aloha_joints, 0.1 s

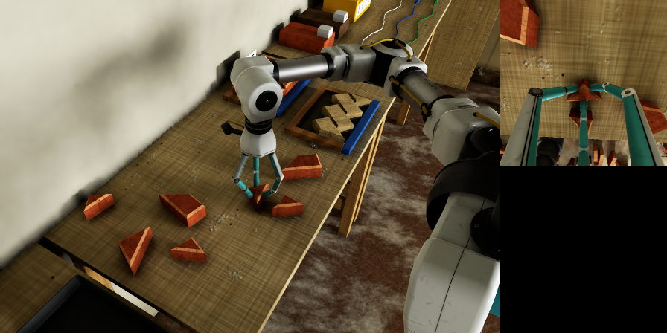R joints 95 47 -83 107 -92 95 -9, 504 -139 39, 0 0 -100, -35 -94 0, 28, tips 0 -19 200, 18 11 201, -18 11 201. Torso joints 233. Base. Camera 110 427 774, 43 -59 -69, -81 -59 0
[1.653, 0.815, -1.447, 1.866, -1.599, 1.654, -0.165, 0.16, 0.000, -0.019, 0.200, 0.018, 0.011, 0.201, -0.018, 0.011, 0.201, 0.233, 0.000, 0.000, 0.000]

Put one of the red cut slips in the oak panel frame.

[1.653, 0.816, -1.447, 1.867, -1.599, 1.654, -0.165, 0.07, 0.000, -0.003, 0.194, 0.001, 0.000, 0.195, -0.003, 0.001, 0.195, 0.233, 0.000, 0.000, 0.000]
